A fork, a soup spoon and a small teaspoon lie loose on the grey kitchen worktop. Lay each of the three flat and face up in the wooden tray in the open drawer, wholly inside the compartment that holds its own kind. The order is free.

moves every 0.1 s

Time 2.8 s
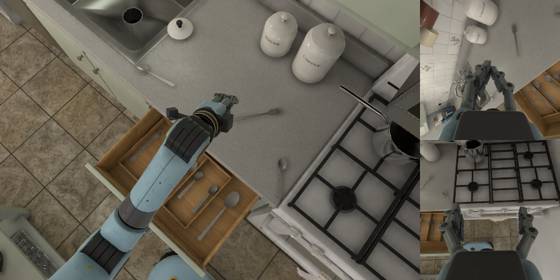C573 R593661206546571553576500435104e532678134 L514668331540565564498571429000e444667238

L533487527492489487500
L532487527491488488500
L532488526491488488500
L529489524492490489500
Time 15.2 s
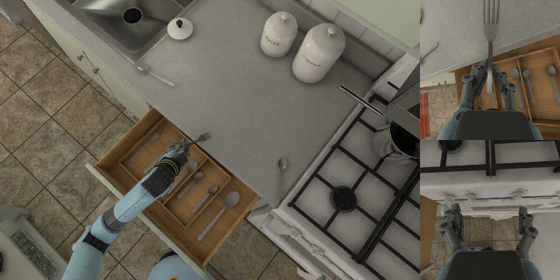C573 R593734206546571553576500435104e533752135 L477745320527570566553546429011e409741240

L453527496502494496500
L453529497497493498500
L454530498493493500500
L458530501488493502500
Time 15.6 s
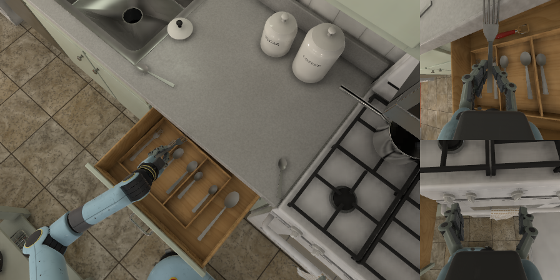C573 R593734206546571553576500435104e533752135 L459756318523572565560542432011e380728238

L463529504484493503500
L470526508482493504500
L476523510482494505500
L481522510483494505500
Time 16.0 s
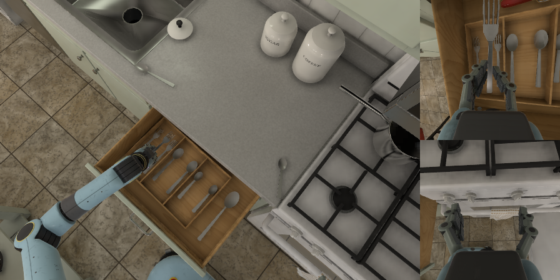C573 R593734206546571553576500435104e532752135 L445769322512589544566526430011e377722243

L484521510483494504500
L485519510483494504500
L486518509484495505500
L488515508486495504500
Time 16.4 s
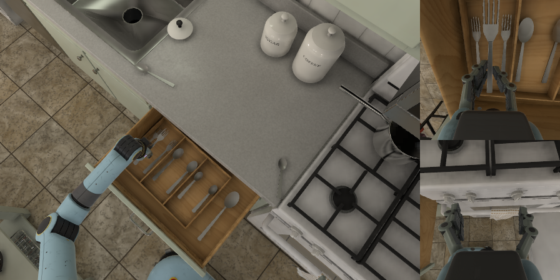C573 R593734206546571553576500435104e532752135 L438778327504598521571512430011e388726249

L491512506489496503500
L495506503494498502500
hold
L499499500
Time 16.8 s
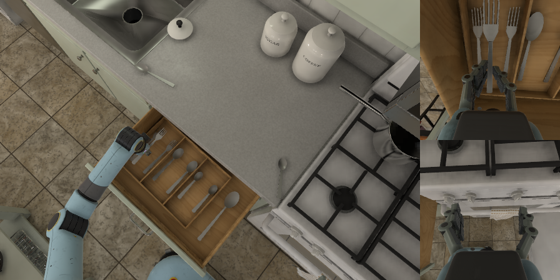C573 R593734206546571553576500435104e532752135 L436780328501599513572508432011e395727252

hold
L500503499
L500517496495500501500
L499531494491500501500
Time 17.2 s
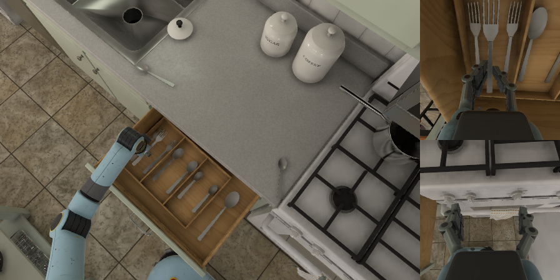C573 R593734206546571553576500435104e532752135 L436786327501600508572505431011e397728252

L500532495491500501500
L500524497493500501500
L500515498
L500509499
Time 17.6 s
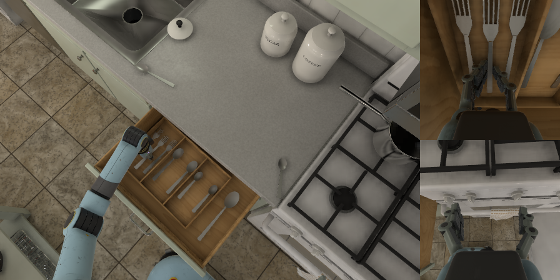C573 R593734206546571553576500435104e532752135 L436795326500600500572500431011e405731253

L500505499
L500505499500500500512
hold
hold
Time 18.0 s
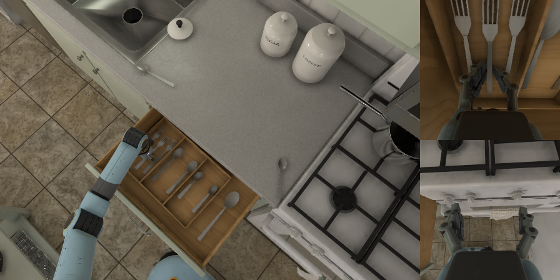C573 R593734206546571553576500435104e532752135 L436796326500600501572501431020e405731252

hold
hold
hold
L500489501500500500500
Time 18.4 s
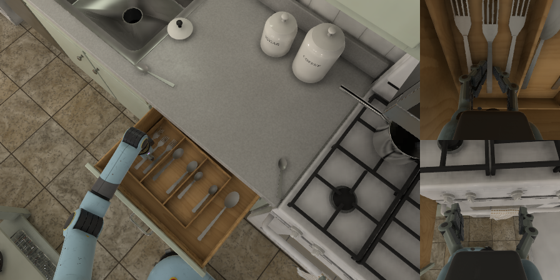C573 R593734206546571553576500435104e532752135 L436795326500600501572501431021e405731252

L500475503502498499500
L500465508508495497500
L500465511512493495500
L502469513514491494500
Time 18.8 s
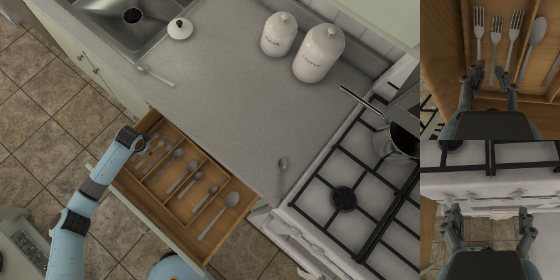C573 R593734206546571553576500435104e533752135 L436783329503599511577505436023e396727252

L503473514515490494500
L503475514516491494500
L503475513516491494477
L502476513515491493500
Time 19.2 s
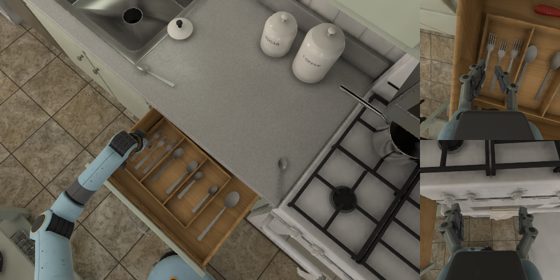C573 R593734206546571553576500435104e533752135 L438771335509592538587511451016e386723250

L502477514515490493500
L502477515515490493500
L502476515515490493500
L502475516514490492500
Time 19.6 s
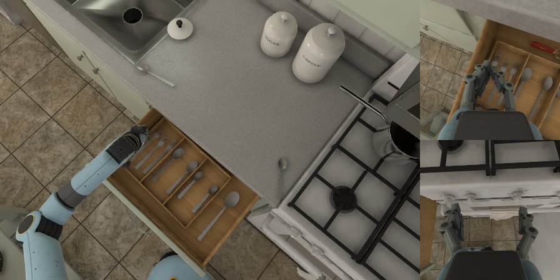C573 R593734206546571553576500435104e532752135 L439760342511581558594511467000e379718249

L502474516513489491500
L502472518512489491500
L503471519511488490500
L504470521509487488500
